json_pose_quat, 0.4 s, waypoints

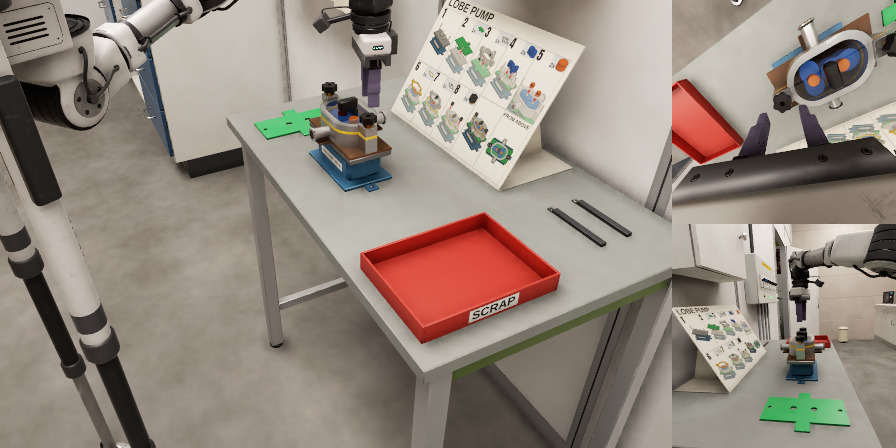R 681 -264 194, 0 0 -100, 58 81 0, 42. Camera -76 -941 633, 56 58 -58, 70 -71 -3
{"arm": {"position": [0.681, -0.264, 0.194], "rotation": [0.000, -0.305, -0.952, 0.000], "gripper": 0.042}}

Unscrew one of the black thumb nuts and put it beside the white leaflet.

{"arm": {"position": [0.677, -0.262, 0.150], "rotation": [0.001, -0.299, -0.954, 0.001]}}
